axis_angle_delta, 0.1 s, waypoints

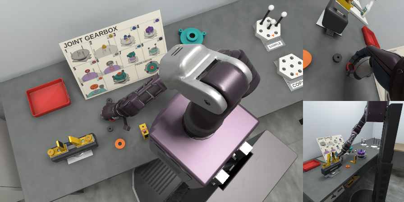R 377 49 25, 1 0 -100, 81 58 0, 23, tips 12 19 104, 20 54 106, 5 56 105, -8 34 50, -18 33 45. Base. Camera 25 157 1207, 22 -23 -95, -73 -69 0

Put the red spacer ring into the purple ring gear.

position: 0.1 0.0 1.5; rotation: -0.90 0.43 -0.03 0.1; gripper: 0.9; thumb: 0.1 1.1 -0.2; index: -0.1 -0.5 -0.2; middle: 0.0 -0.4 -0.1; ring: 0.0 0.1 -0.2; little: 0.0 0.1 -0.2
base: 0.0 0.0 -0.1
